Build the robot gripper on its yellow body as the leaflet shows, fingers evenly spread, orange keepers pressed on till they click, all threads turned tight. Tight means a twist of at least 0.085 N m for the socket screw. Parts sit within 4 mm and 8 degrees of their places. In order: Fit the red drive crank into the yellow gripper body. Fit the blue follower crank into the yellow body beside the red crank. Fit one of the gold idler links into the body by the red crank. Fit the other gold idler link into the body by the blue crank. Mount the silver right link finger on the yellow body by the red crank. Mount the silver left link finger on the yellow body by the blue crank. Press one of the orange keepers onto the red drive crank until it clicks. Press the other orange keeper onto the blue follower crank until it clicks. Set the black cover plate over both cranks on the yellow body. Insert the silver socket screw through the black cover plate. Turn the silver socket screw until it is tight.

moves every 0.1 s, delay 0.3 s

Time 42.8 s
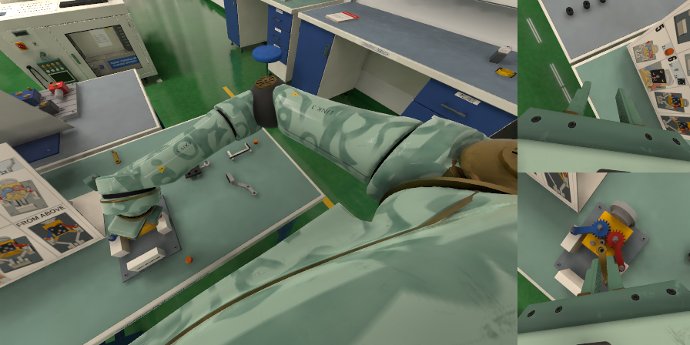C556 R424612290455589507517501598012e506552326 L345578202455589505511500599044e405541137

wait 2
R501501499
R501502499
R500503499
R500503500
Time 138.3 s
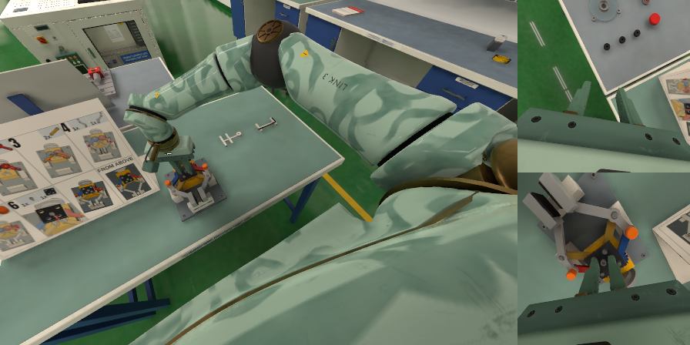C556 R442615330501600501402501478015e508533330 L345578202455589505511500599044e405541137

R500500500500504500500
R500500500500524500500
R500500500500546500500
R500500500501556501500
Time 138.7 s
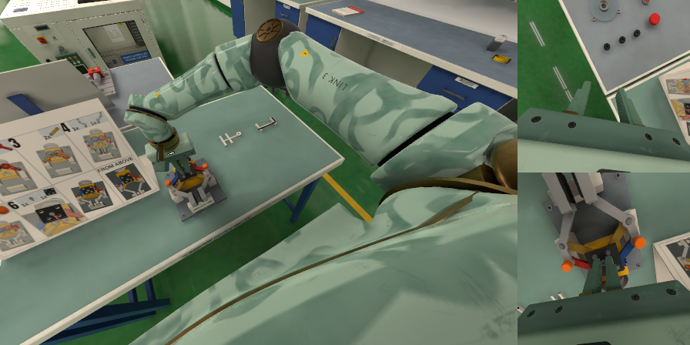C556 R442615330501600501408501460008e508532330 L345578202455589505511500599044e405541137

R500500500501558501500
R500500500500557501500
R499500500500557501500
R499500500501557500500
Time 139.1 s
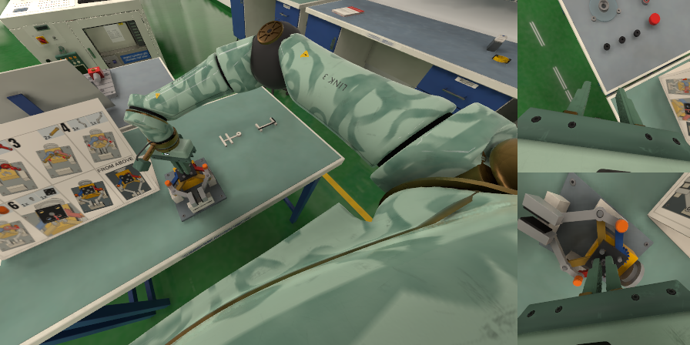C556 R442615330501600501404500527008e508533330 L345578202455589505511500599044e405541137

R499499500501558500500
R499499500501557501500
R499499500501558501500
R499499500501557501500e503507502
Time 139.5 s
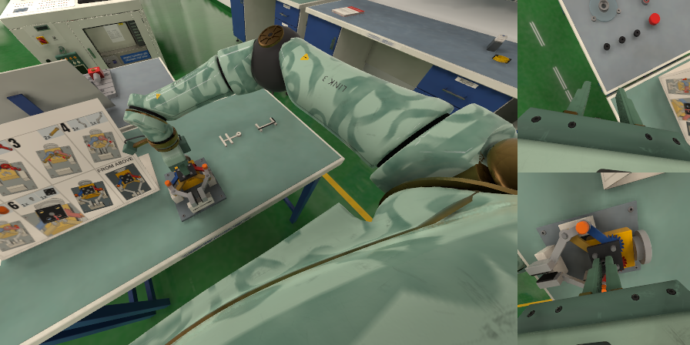C556 R442615330502600501459500591008e509535330 L345578202455589505511500599044e405541137

R499499500501557501500
R499499500501558501500
R499499500501557501500
R499499500501557500500
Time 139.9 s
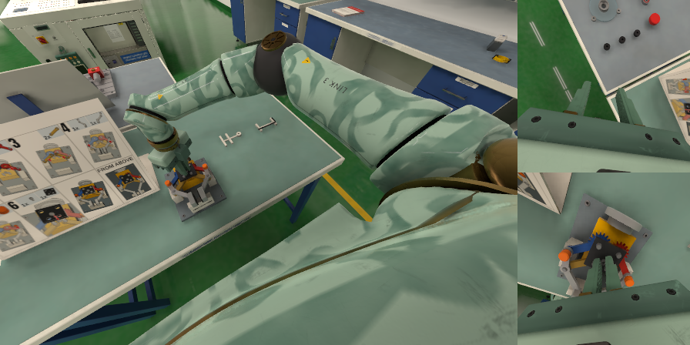C556 R442615330501600500544499590008e510537331 L345578202455589505511500599044e405541137

R499499500501558500500
R499499500501557501500
R499499500501558501500
R499499500501558501500
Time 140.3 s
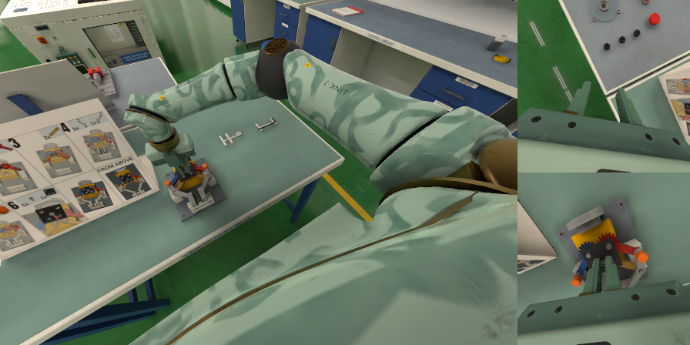C556 R442615330501600500597499524008e510539331 L345578202455589505511500599044e405541137

R499499500501557501500
R499499500500557501500
R499499500500557501500
R499498500501557501500
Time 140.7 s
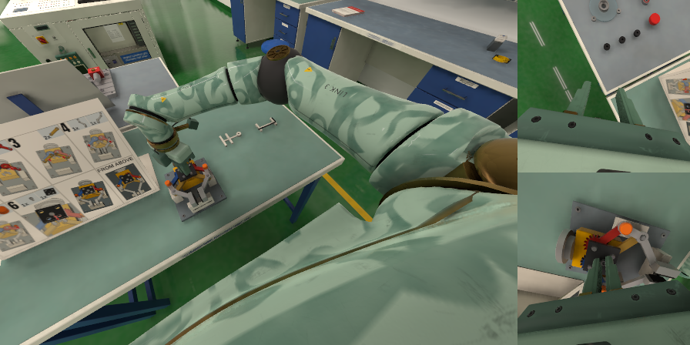C556 R442615330501600501580500440008e511542331 L345578202455589505511500599044e405541137

R499498500501554501500
R499498500500533501500
R499498499500511500500
R499498499500502500500
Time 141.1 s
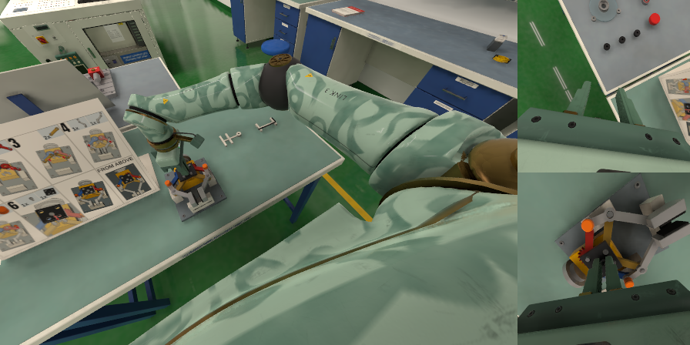C556 R442615330501600501507501400008e512545331 L345578202455589505511500599044e405541137

hold
hold
R499498499500499501510
R499498499500499501508
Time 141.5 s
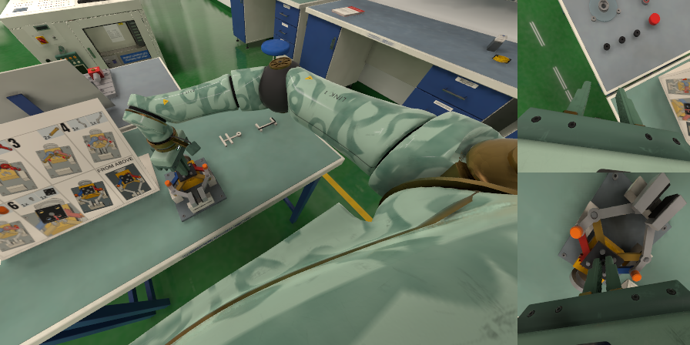C556 R442615330501600501486501401008e512546331 L345578202455589505511500599044e405541137

hold
hold
R501500500500496500500
R501499500500476500500
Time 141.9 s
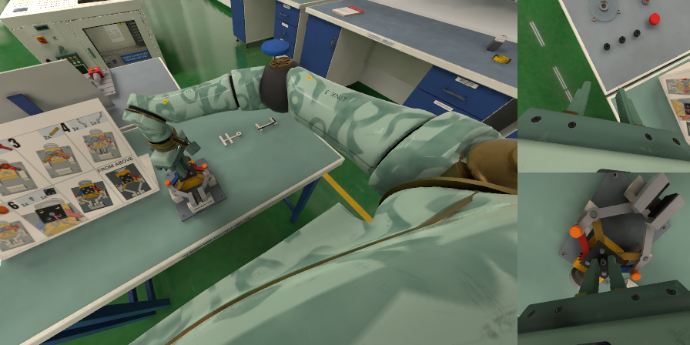C556 R442615330501600501487501401016e512546331 L345578202455589505511500599044e405541137

R500499500499454500500
R501499500499444499500
R501499500500443499500
R500499500500443500500
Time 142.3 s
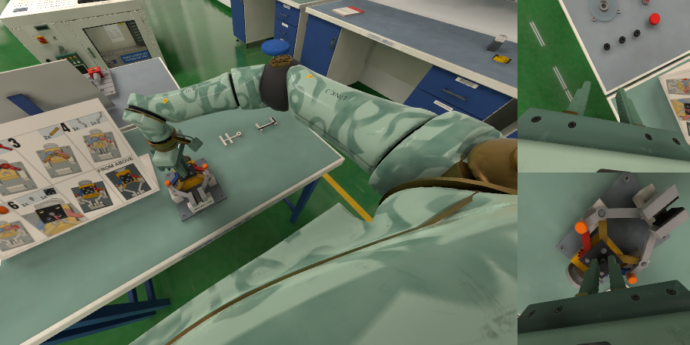C556 R442614330500600501512501401016e512546331 L345578202455589505511500599044e405541137

R500500500499443500500
R500500500499443500500
R501500500500444500500
R501499500500442500500
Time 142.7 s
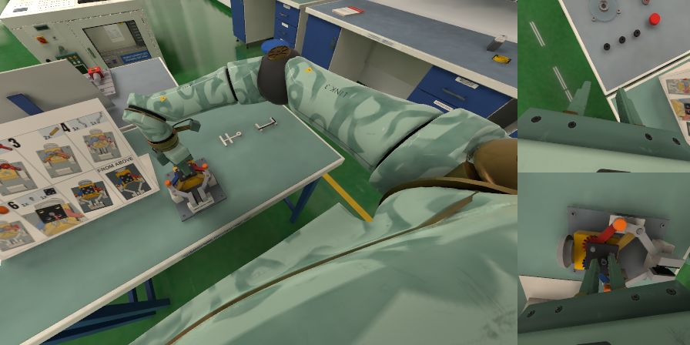C556 R442614330501600501584500446016e511542331 L345578202455589505511500599044e405541137

R501499500500443499500
R500500500500443500500
R500500500499443500500
R501499500499443499500
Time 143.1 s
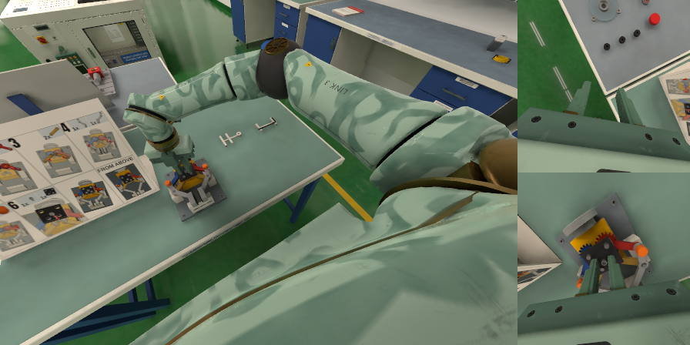C556 R442614330501600501596499529016e511539331 L345578202455589505511500599044e405541137

R500499500500443499500
R500500499499443500500
R500500500499442500500
R501499500499443500500
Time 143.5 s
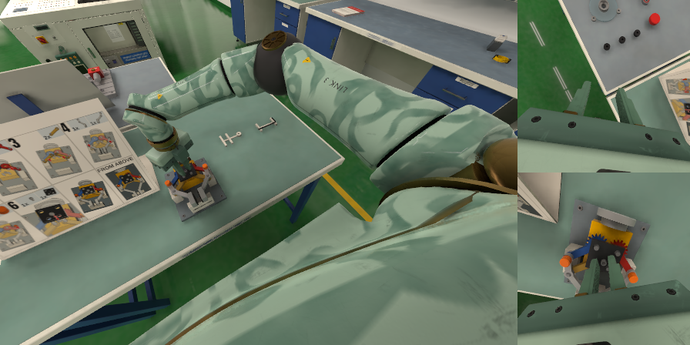C556 R442614330501600501539499592016e510537331 L345578202455589505511500599044e405541137

R501499500499444500500
R500500500499443500500
R500500500500443500500
R501501500500443499500
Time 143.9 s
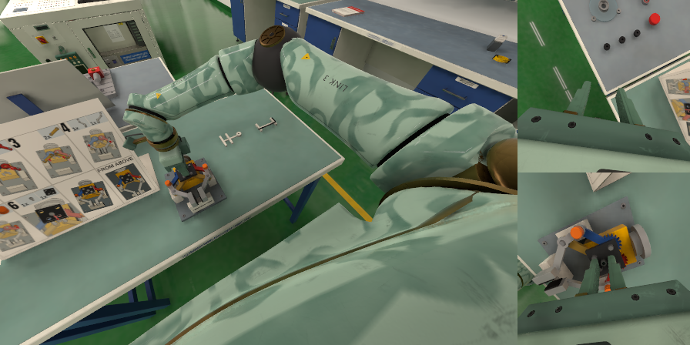C556 R442615330501600501445500584016e509534330 L345578202455589505511500599044e405541137

R501502500500443499500
R500502500499443500500
R500502500499447500484
R501502501500467499500
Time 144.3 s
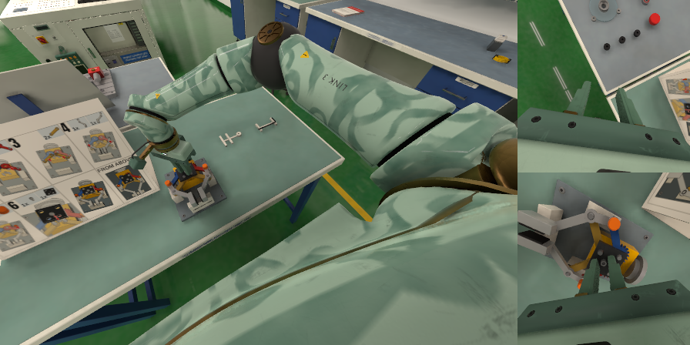C556 R442615330501600501403501523016e509533330 L345578202455589505511500599044e405541137

R500502501500488500500
R500502501500498500500
hold
hold
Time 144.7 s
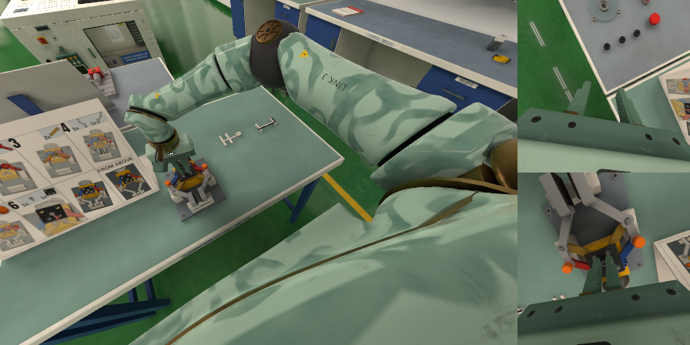C556 R442615330501600501408501461008e508533330 L345578202455589505511500599044e405541137

R499501500500525500500
R499499500501549500500
R499499501501557501500
R500499501501558501500
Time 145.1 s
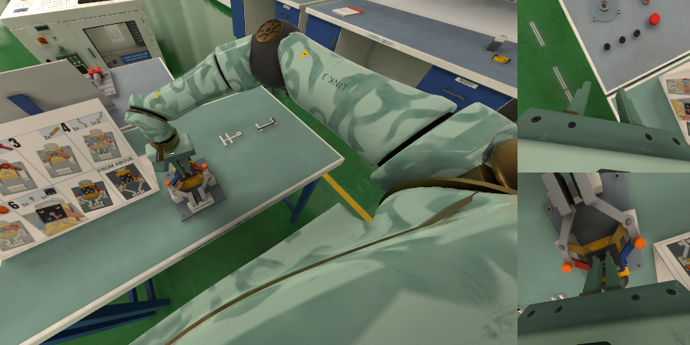C556 R442615330501600501406501465008e508533330 L345578202455589505511500599044e405541138

R500499501501558501500
R500499500501558501500
R500499500501557501500
R500499500501557501500
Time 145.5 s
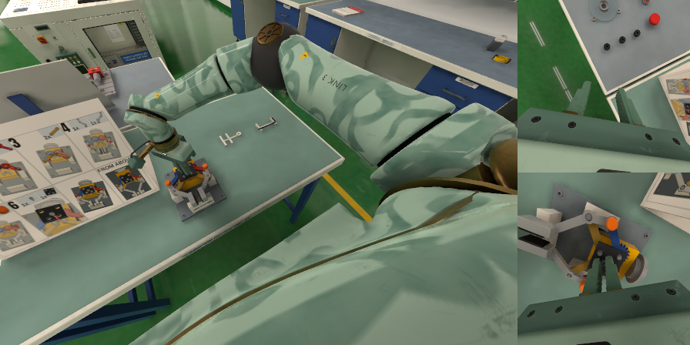C556 R442615330501600501412501548008e509534330 L345578202455589505511500599044e405541137

R500499500501558500500
R500499500501557500500
R500499500501557500500
R500499500501557500500e502507501
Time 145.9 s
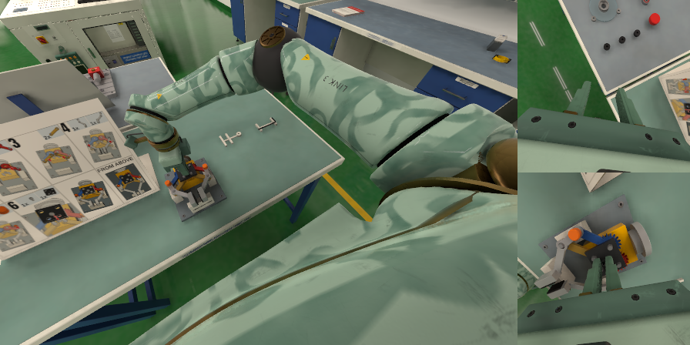C556 R442615330500600500481500598008e509535330 L345578202455589505511500599044e405541137

R500499500501558500500
R500499500501557500500
R500499499501557500500
R499499499501557500500
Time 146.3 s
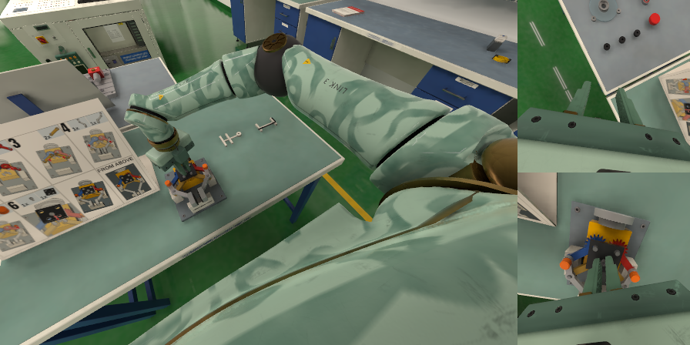C556 R442615330501600500563499578008e510537331 L345578202455589505511500599044e405541137

R499499499501557500500
R499499499501557501500
R499499499501557501500
R499499499500557501500
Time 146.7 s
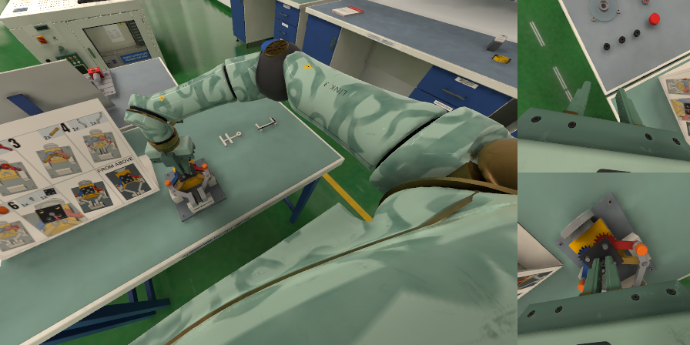C556 R442615330501600501600499502008e511540331 L345578202455589505511500599044e405541137

R499499499500556501500
R499499499500557501500
R498499499501557501500
R498499499501553501500
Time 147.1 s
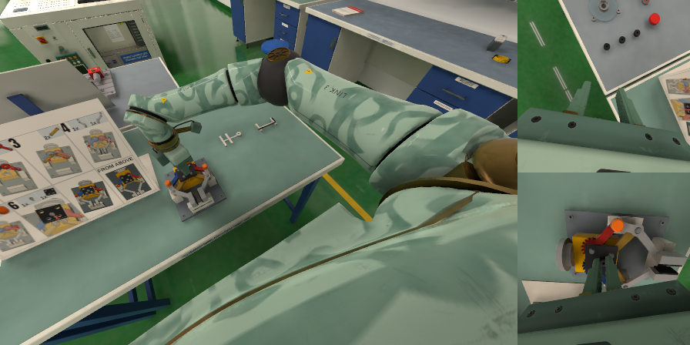C556 R442615330501600501566500424008e511543331 L345578202455589505511500599044e405541137

R498499499500532501500
R499499500500511501500
hold
hold
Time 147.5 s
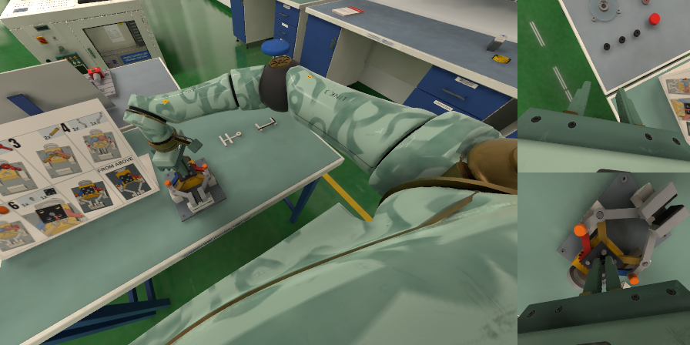C556 R442615330501600501492501400008e512546331 L345578202455589505511500599044e405541137

R499499500500499500510
R498499499500499500508
R499500499
hold
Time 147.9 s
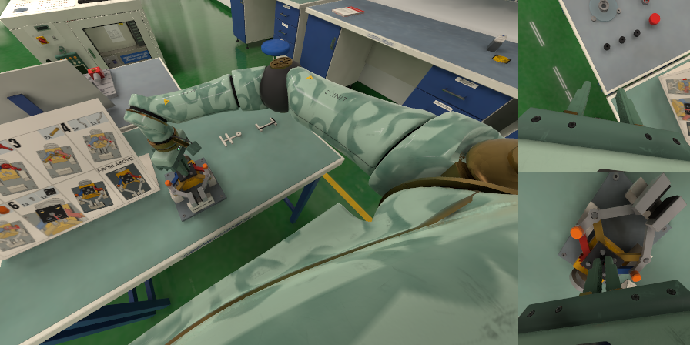C556 R442615330501600501488501401018e512546331 L345578202455589505511500599044e405541137

R501500500500496500500
R501499500500476500500
R500498500499454500500
R501499500499444500500
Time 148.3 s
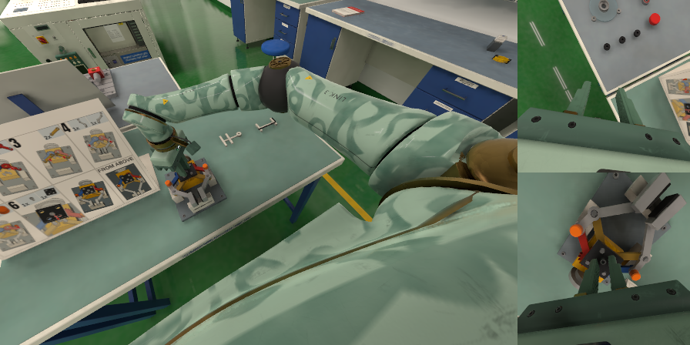C556 R442615330501600501490501400018e512546331 L345578202455589505511500599044e405541137

R501500499500443500500
R500500500500443500500
R500499500500443499500
R500499500500443500500
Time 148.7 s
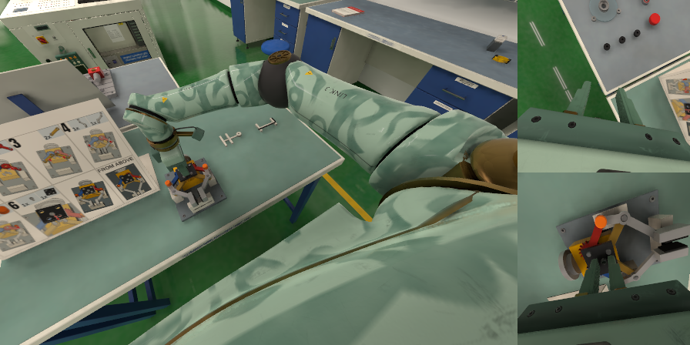C556 R442615330501600501554500416016e512544331 L345578202455589505511500599044e405541137

R501500500499443500500
R501500500499444499500
R500499500500443499500
R500499500500442500500
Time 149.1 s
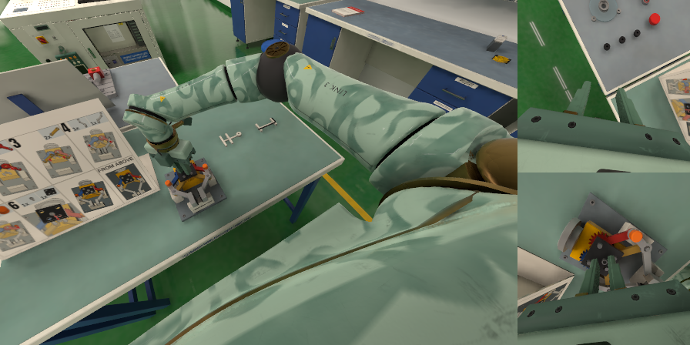C556 R442615330500600501599500487016e511540331 L345578202455589505511500599044e405541137

R501499500499442500500
R501500500499443500500
R500500500499443500500
R500499499499443499500
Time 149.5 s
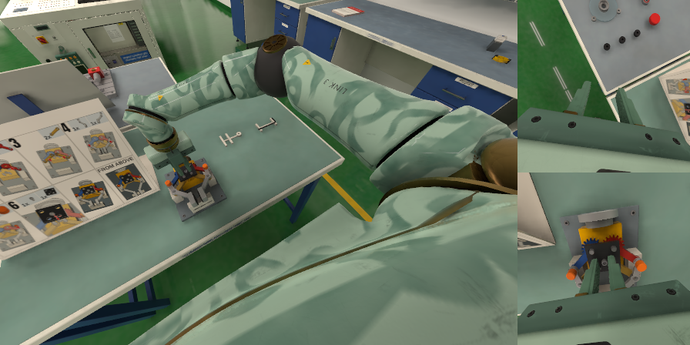C556 R442615330501600501574499567016e510538331 L345578202455589505511500599044e405541137

R500499500500443500500
R500499500500443500500
R501500500499443500500
R501500500499443499500
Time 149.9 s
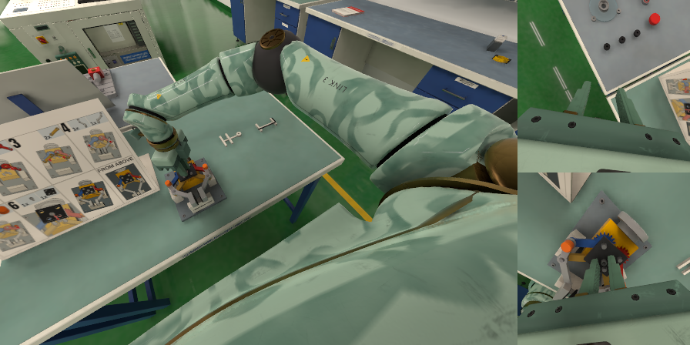C556 R442615330501600501496499600016e509536330 L345578202455589505511500599044e405541137

R501500500500443499500
R500500500499442500500
R500500500499442500500
R501500500499443500500
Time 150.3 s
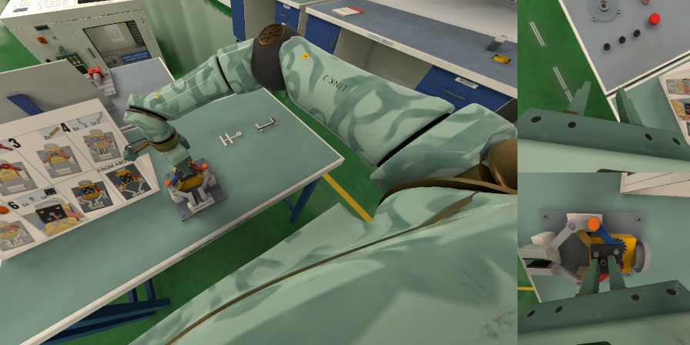C556 R442615330501600501421500561016e509534330 L345578202455589505511500599044e405541137

R501500499499447499484
R500500500500467499500
R500500500500488500500
hold
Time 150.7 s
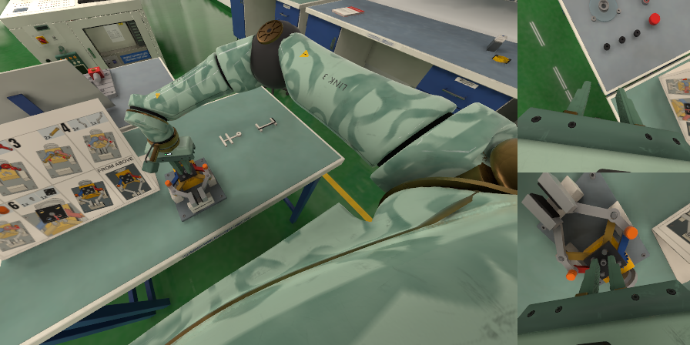C556 R442615330500600500402501479014e509533330 L345578202455589505511500599044e405541137

R500500500500505500500
R500500500501525500500
R500500500501546500500
R500500500501555501500
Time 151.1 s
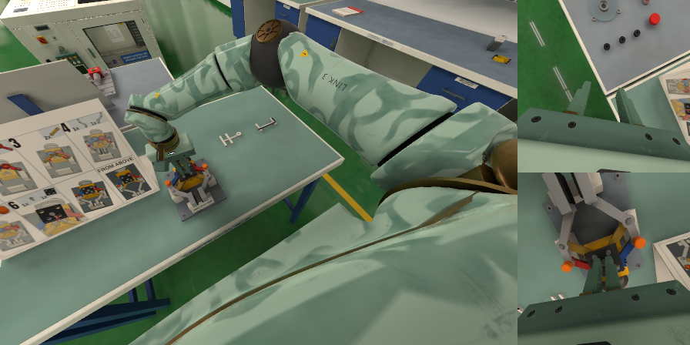C556 R442615330501600501408501461008e508533329 L345578202455589505511500599044e405541137

R500500500501557501500
R500500500500557501500
R500500500500557501500
R500500500501557501500
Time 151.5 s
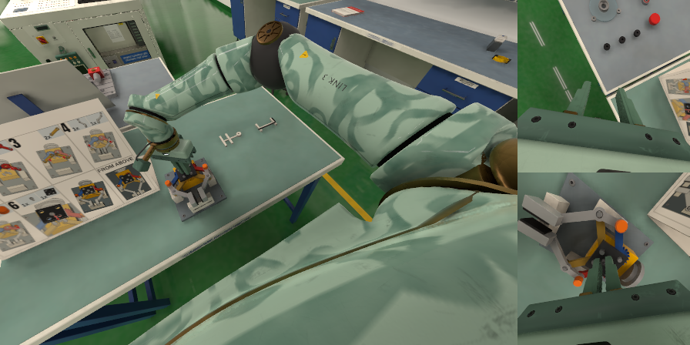C556 R442615330501600501404501528008e508533330 L345578202455589505511500599044e405541137

R500500500501557500500
R499500500501557500500
R499500500501558501500
R499499500501557501500
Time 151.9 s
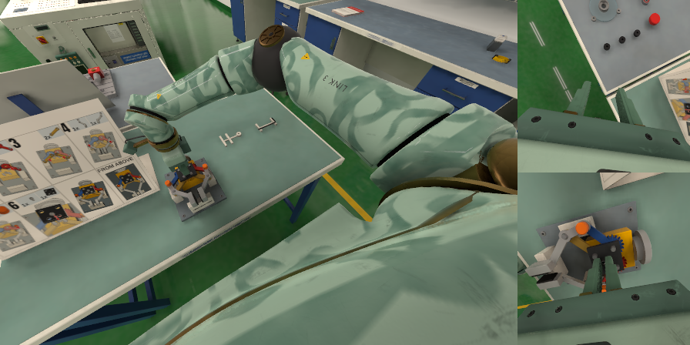C556 R442615330501600501459500591008e509534330 L345578202455589505511500599044e405541137

R499499500501556501500
R499499500501557501500
R499499500501557501500e503508502
R499499500501558501500
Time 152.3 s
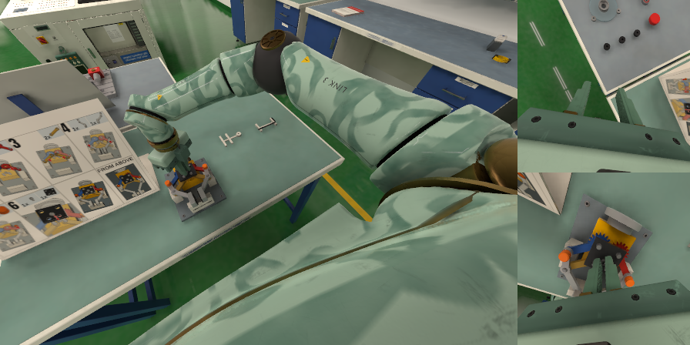C556 R442615330501600501544499590008e509536330 L345578202455589505511500599044e405541137

R499499500500557501500
R499499500500557501500
R499499500501557501500
R499499500501557500500
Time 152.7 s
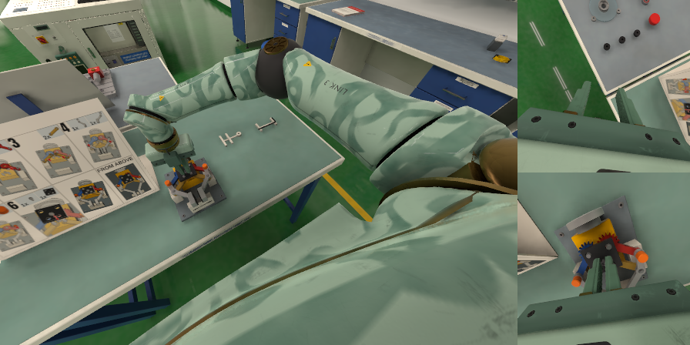C556 R442615330501600501599499513008e511539331 L345577201455589505511500599044e405541137

R499499500500557501500
R499499500501557501500
R499499500501557501500
R499499500500557501500
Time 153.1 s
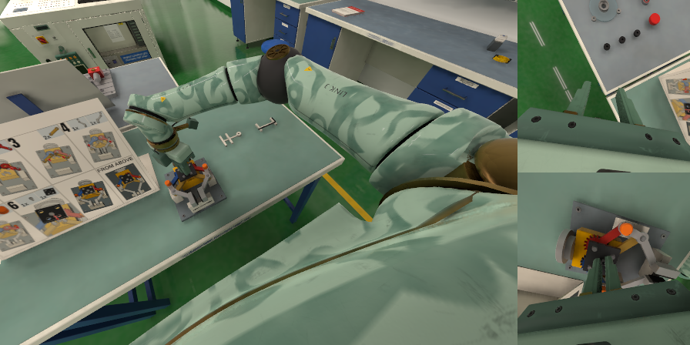C556 R442615330501600501581500441008e511541331 L345577201455589505511500599044e405541137

R499499499500553501500
R499499500501533501500
hold
R499499500500501500500
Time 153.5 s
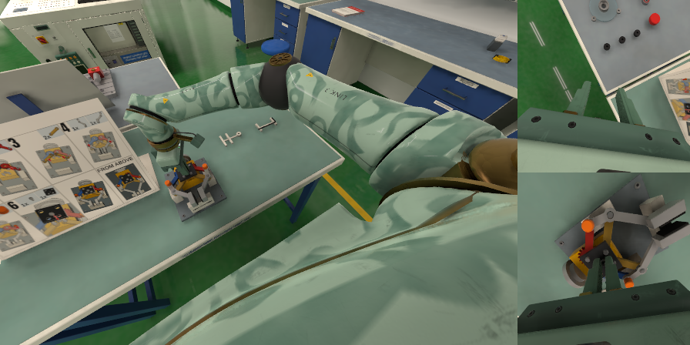C556 R442615330501600501507501400007e512545331 L345577201455589505511500599044e405541137

hold
hold
R499499500500499501510
R499499500500499501508
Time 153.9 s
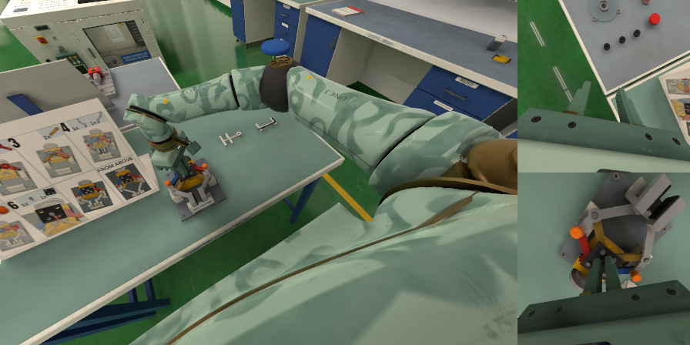C556 R442615330501600501488501401007e512546331 L345577202455589505511500599044e405541137

hold
hold
R501499499500496500500
R500499499500476500500
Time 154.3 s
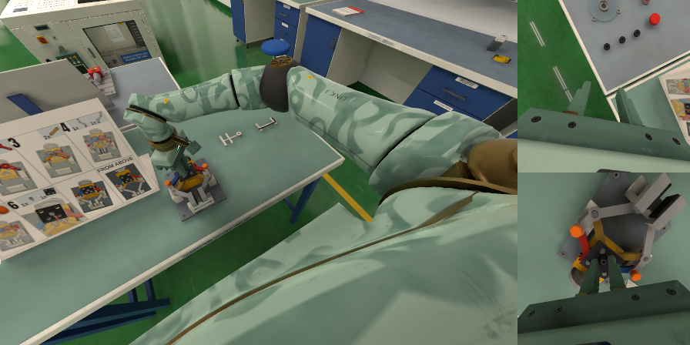C556 R442615330500600501488501401015e512546331 L345577202455589505511500599044e405541137

R500499500500454499500
R500499500500445499500
R500499500500443500500
R501499500499442500500
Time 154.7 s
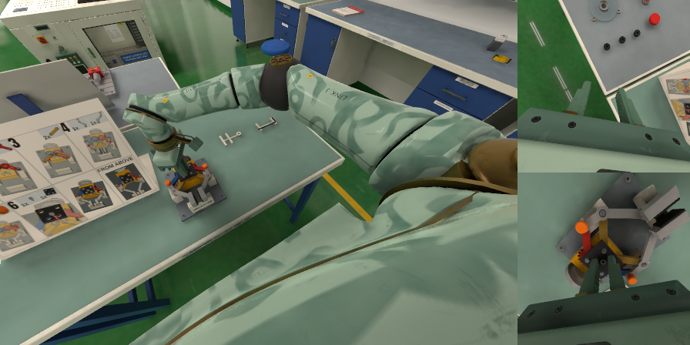C556 R442615330501600501514501401015e512545331 L345577202455589505511500599044e405541137

R501499500499443500500
R500499500500443500500
R500500499500442499500
R501500500500444499500
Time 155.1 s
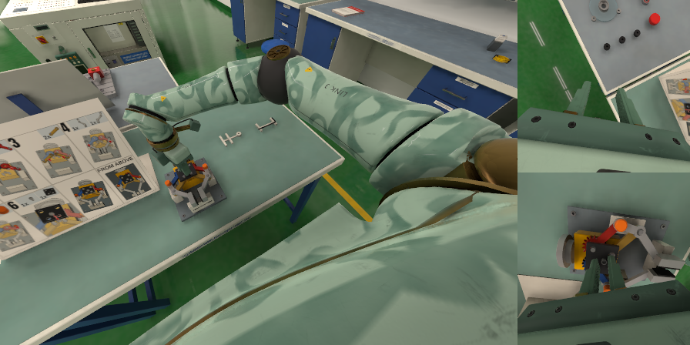C556 R442614330500600501590500455015e511541331 L345577201455589505511500599044e405541137

R501499500499444500500
R501499500499443500500
R500499500499442500500
R500500500499443500500
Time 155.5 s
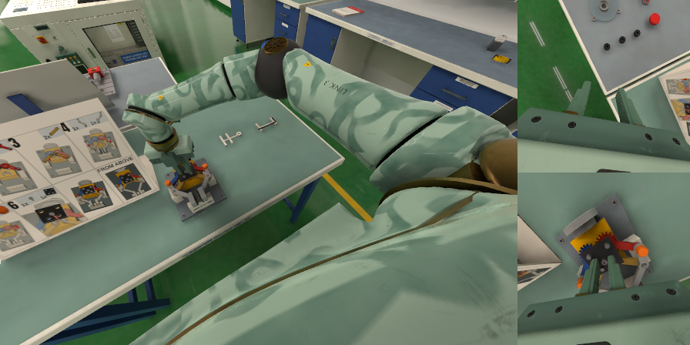C556 R442615330501600501595499530015e510539331 L345577202455589505511500599044e405541137

R500500500500443500500
R500500500500443500500
R500499500499442500500
R501499500499443499500
